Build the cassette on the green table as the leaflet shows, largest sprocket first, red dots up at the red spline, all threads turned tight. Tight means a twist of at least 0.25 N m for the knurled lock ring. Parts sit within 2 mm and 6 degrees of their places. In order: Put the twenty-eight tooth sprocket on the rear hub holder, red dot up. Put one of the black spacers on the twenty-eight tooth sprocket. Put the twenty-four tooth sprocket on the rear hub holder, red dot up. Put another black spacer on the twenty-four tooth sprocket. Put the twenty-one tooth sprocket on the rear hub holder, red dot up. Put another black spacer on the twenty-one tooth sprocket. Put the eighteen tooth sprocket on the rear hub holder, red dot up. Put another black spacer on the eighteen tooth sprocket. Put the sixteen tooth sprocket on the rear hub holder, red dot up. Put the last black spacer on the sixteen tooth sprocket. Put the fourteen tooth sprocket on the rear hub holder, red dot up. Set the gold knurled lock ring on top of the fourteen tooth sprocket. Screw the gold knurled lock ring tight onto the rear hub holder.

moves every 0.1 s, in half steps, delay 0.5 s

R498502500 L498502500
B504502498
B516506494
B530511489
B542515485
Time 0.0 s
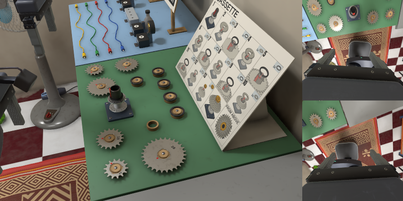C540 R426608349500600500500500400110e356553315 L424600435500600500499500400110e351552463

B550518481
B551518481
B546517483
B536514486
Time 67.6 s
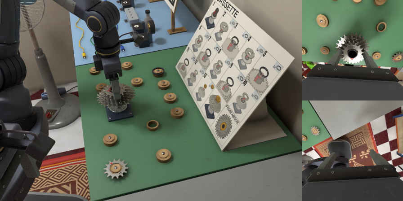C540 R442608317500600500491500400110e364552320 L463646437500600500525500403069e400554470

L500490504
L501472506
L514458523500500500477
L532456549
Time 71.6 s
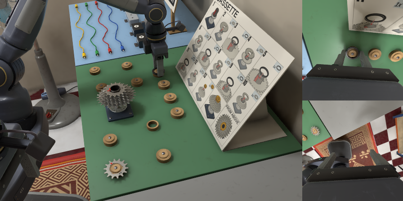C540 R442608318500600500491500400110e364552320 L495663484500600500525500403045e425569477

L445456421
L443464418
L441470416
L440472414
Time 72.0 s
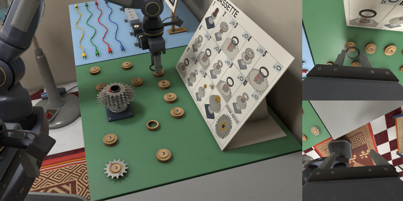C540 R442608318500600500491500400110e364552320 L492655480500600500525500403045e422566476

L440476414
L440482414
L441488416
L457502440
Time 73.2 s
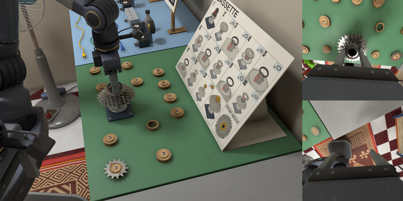C540 R442608317500600500491500400110e364552320 L463642437500600500525500403045e399553469

L498518502
L498512502
L498506500
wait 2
L498502500500500500510
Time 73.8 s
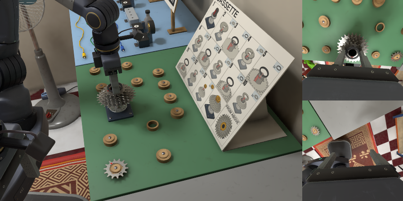C540 R442608317500600500491500400110e364552320 L463644437500600500525500403045e399553469

hold
hold
hold
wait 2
L500490500500504500522
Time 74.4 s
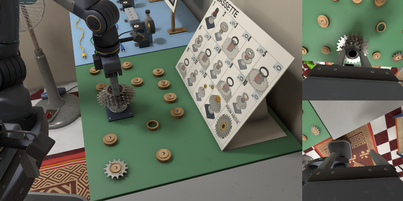C540 R442608317500600500491500400110e364552320 L463645437500600500525500403045e400553469

L500466498500512500500
L500444480500524500500
L501432450500536500500
L503448420500544500500
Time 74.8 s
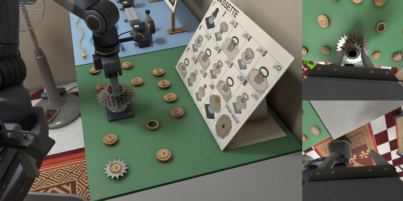C540 R442608317500600500491500400110e364552320 L463645437500600500525500403054e400553469

L505480402500546500500
L504508394500546500500
L504524396500546500500
L503536398498546500500
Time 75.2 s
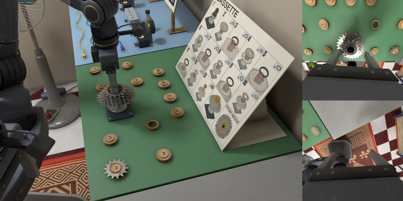C540 R442608318500600500491500400110e364552320 L463636434500600500513500401076e398553469

L505546400498546500500
L505554402498546500500
L504560408498546498500
L504566418498546498500
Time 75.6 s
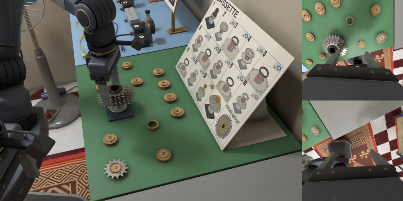C540 R442608317500600500491500400110e364552320 L464632413500600501478501402076e405554463

L503574426498546500500
L503568448500534500500e546536462
L500548476500520500500e528524480
L498524498
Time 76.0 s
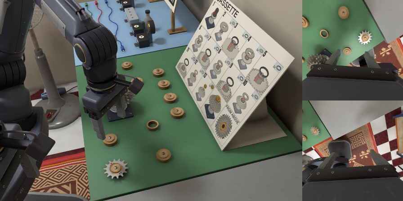C540 R442608317500600500491500400110e364552320 L466643391500600500447500416076e418558450

L498512504498502500500
hold
L498500502
hold
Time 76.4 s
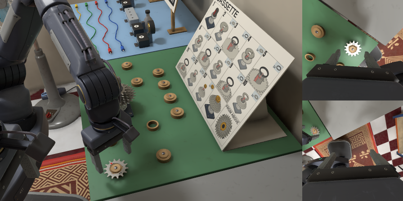C540 R442608317500600500491500400110e364552320 L467657377499600501425500434076e428566439

hold
L500516502500500498500
L500528502
L498526502
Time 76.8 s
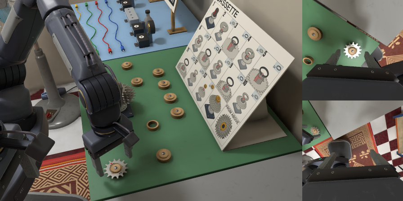C540 R442608317500600500491500400110e364552320 L467659377500600500423499436076e430567438

L498516502500500500460
L498510502500500500460
L500504502500500498460
hold
L498500502500500500460
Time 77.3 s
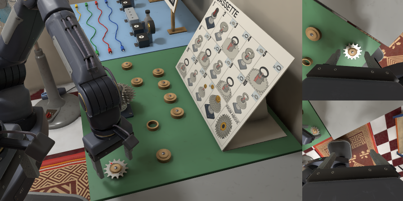C540 R442608317500600500491500400110e364552320 L467662377500600500423500436076e430568437

L498502502500500500460
L498498502500500500490
L498486504500496500490
L499468512500488500490
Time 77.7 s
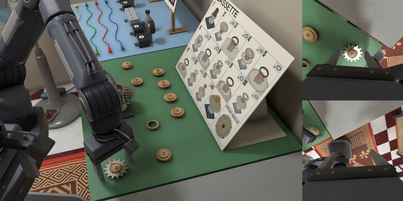C540 R442608317500600500491500400110e364552320 L467664377500600500423500436072e431569437

L496450542500472500500
L493442574500456500500
L493446594498448500500
L493454602500446500500
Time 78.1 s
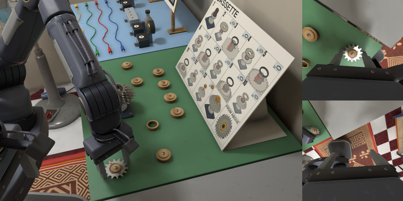C540 R442608317500600500491500400110e364552320 L466664378501600500423501436061e431568437

L492462606500446502500
L490468608500446502500
L490472610500444500500
L492476608502446500500
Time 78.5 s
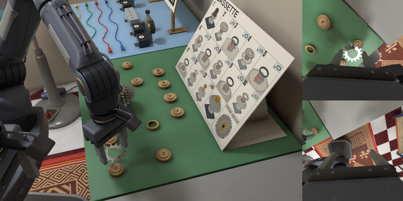C540 R442608317500600500491500400110e364552320 L466654386501600500438501422061e424563444

L492482608502446500500
L493492604500448500500
L493506578500462500500
L496518542500478500500
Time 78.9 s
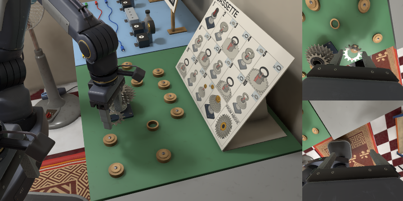C540 R442608317500600500491500400110e364552320 L465645409500600499474499403061e412556458

L499514516502490500500
hold
L498502502500500500500
hold
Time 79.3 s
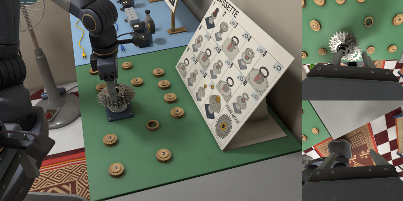C540 R442608317500600500491500400110e364552320 L463641432501600500515500401061e400553468

hold
L498504500
L500506500500498500500
L500510500
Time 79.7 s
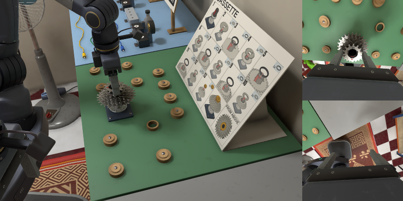C540 R442608317500600500491500400110e364552320 L463643437500600500525500403061e399553469

L498512500
hold
hold
hold
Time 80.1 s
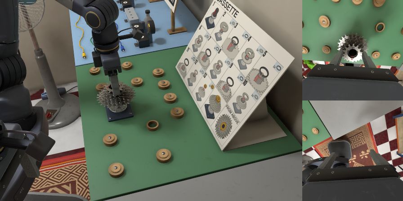C540 R442608317500600500491500400110e364552320 L463643437500600500525500403061e399553469

L498504500500500500512
hold
hold
hold
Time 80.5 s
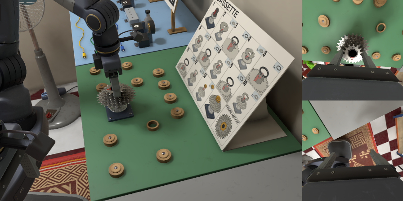C540 R442608317500600500491500400110e364552320 L463645437500600500526500404061e399553469

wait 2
L498490502498490502500
L498470504498474504500
L503454510495452508481
L508446521493430513500
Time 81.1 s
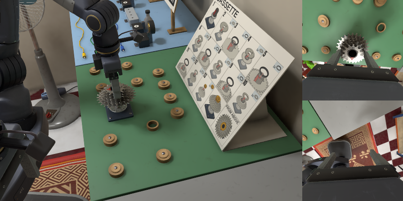C540 R442608317500600500491500400110e364552320 L463645437500600500526500404073e400553469

L515450534489418515500
L520458542487416513500
L526466549485416511500
L531474551483414508500
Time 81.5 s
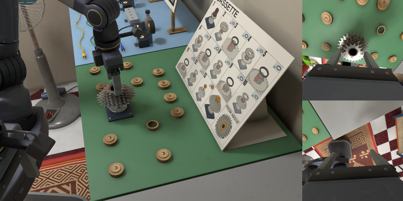C540 R442608317500600500491500400110e364552320 L463641438498600499539500408073e399553469

L537482552481414506500
L539486552482416502500
L543490554480416498500
L545492554482416494500
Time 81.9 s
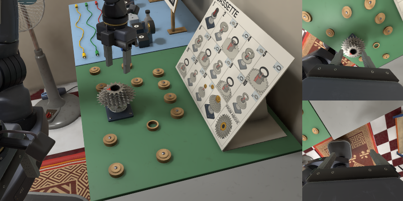C540 R442608317500600500491500400110e364552320 L467630445492599487585500447054e398553470

L547496557483416492500
L549498557483414490500
L549500557485416489500
L549502561489416485500
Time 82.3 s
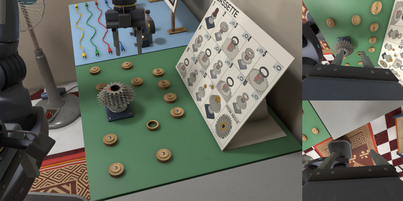C540 R442608318500600500491500400110e364552320 L476626457503596471600500509054e398553473

L552506567493436487500
L558510572497470494500
L565518578
L567524578
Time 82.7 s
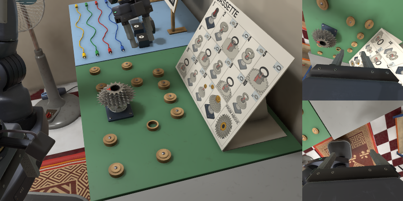C540 R442608318500600500491500400110e364552320 L486625469528590468575500566054e395553474

L566526574
L566530572
L568536568
L566542566
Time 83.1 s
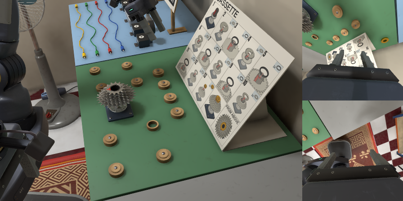C540 R442608317500600500491500400110e364552320 L499626484544587477545501589054e398554475

L566552564
L563562558
L554570547
L541580536
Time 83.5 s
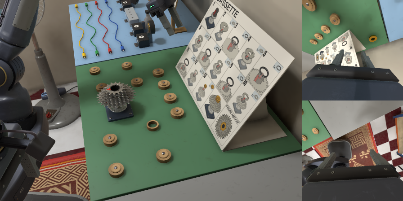C540 R442608318500600500491500400110e364552320 L514632500544587477546501589054e418564478

L526570520
L511548509
L502522500
hold
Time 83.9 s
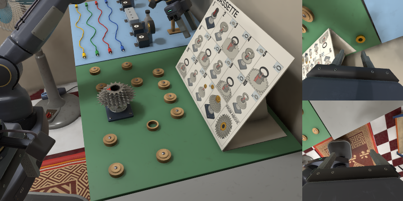C540 R442608318500600500491500400110e364552320 L528644514544587477546501589054e434582485

L498502498
hold
hold
hold
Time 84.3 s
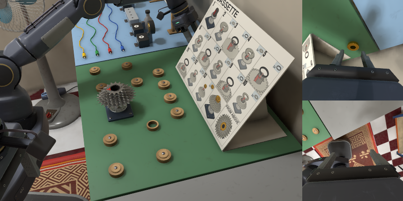C540 R442608318500600500491500400110e364552320 L533657518544587477546500589054e441597489

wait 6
L498500498
hold
hold
hold
L500516498
L502530498
L500534500
L498522500
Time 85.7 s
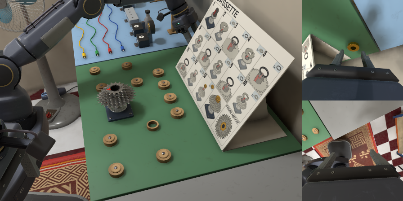C540 R442608318500600500491500400110e364552320 L533657517544587477546500589054e441596489

L498512498
L498504498
hold
L498500500500500498460
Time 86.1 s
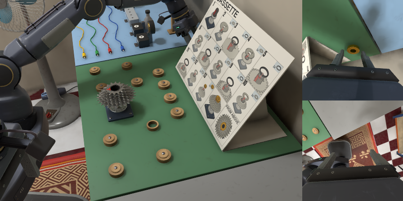C540 R442608318500600500491500400110e364552320 L533662517544587477546500589054e442598489

L498500500500500498460
L498500500500498500460
hold
L498500498500500500460
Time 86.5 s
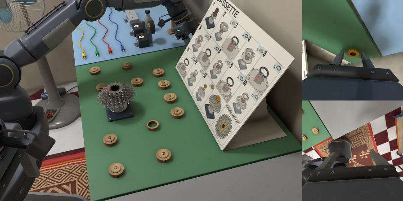C540 R442608318500600500491500400110e364552320 L533664517544587477546500589054e442599490

hold
L498496498
L496482498500502500500
L492464495
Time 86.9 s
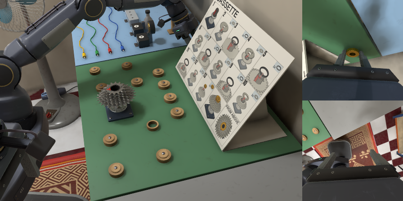C540 R442608318500600500491500400110e364552320 L533664517545586477545500589041e442599490

L476442482500506500500
L453424464500512500500
L434426448500514500500
L423442437500514500500
L420460430500514502500
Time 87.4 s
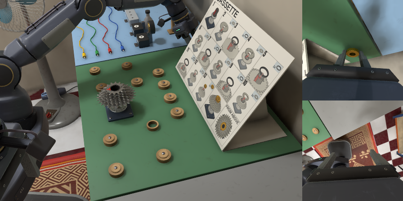C540 R442608318500600500491500400110e364552320 L533662517545587477546500589040e442598489

L417466424500514502500
L417474420500514502500
L419480420500514500500
L419484418500514500500
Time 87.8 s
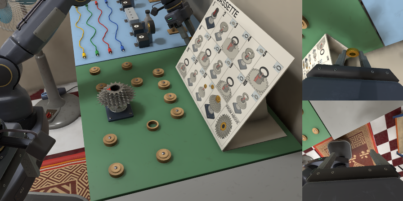C540 R442608318500600500491500400110e364552320 L525648510543586474552500586040e434582486

L419486416500514502500
L422490412498514502500
L426492413498514502500
L426494411500514502500
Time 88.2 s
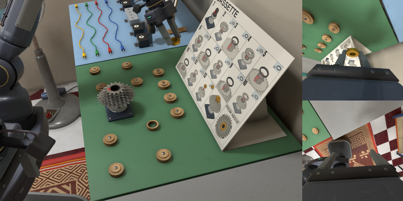C540 R442608318500600500491500400110e364552320 L508640495540586470560499580040e417565480

L428498409500514500500
L432502409500512500500
L432504407500512502500
L436506408500514500500
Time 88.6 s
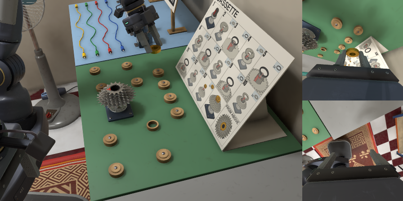C540 R442608318500600500491500400110e364552320 L491637477537586466568499574040e400556477

L440510408498514500500
L458516432498510500500
L475518462500506500500
L489512485
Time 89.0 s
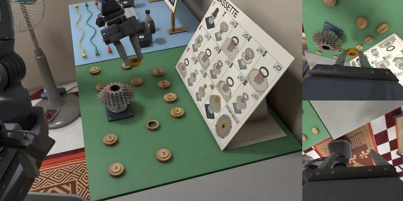C540 R442608318500600500491500400110e364552320 L476636457534587463575499566040e385552477

L496506496
hold
hold
hold
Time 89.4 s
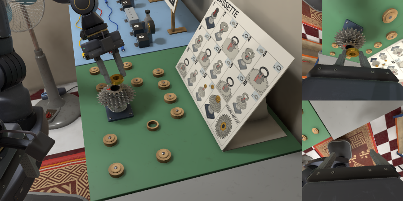C540 R442608317500600500491500400110e364552320 L464638439530586460580499560040e379552478

hold
hold
hold
hold
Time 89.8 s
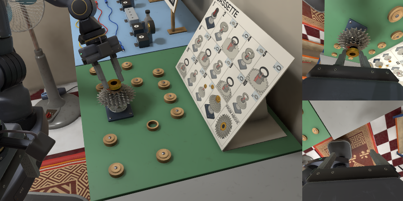C540 R442608317500600500491500400110e364552320 L463640437530587460581500559040e379552478

hold
hold
L498502502
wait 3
L500504502
L500506504
L498508504
L498512502
hold
L500506502500500500510
L500504502500500500508
hold
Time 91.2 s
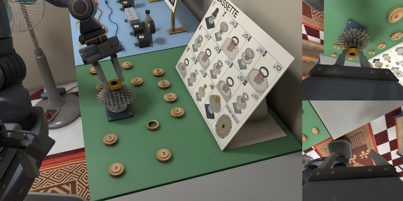C540 R442608317500600500491500400110e364552320 L463640437530587460581500559040e379552477

hold
hold
hold
L498500500502500502500
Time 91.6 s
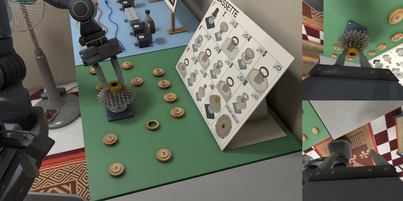C540 R442608317500600500491500400110e364552320 L463642437530587460581500559040e380552477

L498500498511500509500
L498502500523500516500
L498502500528500519500
L498502500528500521500
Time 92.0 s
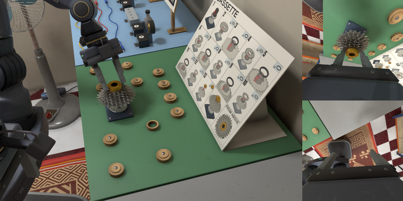C540 R442608318500600500491500400110e364552320 L463642437530587460581500559048e380552477

L498502502526500520500
L498502502528500521500
L498502502528500519500
L498500502526500518500
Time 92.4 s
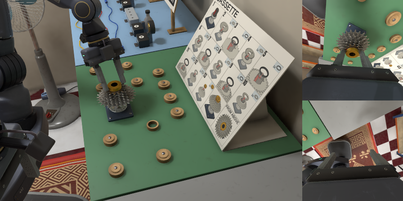C540 R442608318500600500491500400110e364552320 L463642437522593470581500559048e383552476

L498500502517500512500
hold
hold
L498502500500500500460
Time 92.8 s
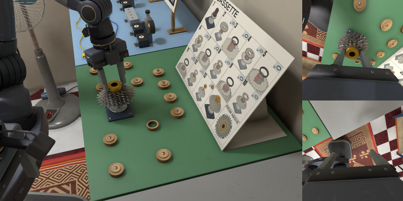C540 R442608318500600500491500400110e364552320 L463642437507599490581500559048e392552472

L498502500500500500460
L498502500498500500460
hold
L500502502500500500460
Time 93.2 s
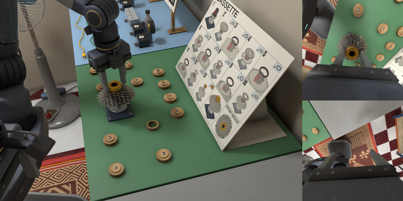C540 R442608317500600500491500400110e364552320 L463642438500600500581500559048e398552468

L500502502500500500490
L500502502500500498490
L500502502500500500490
L500504502500508500500
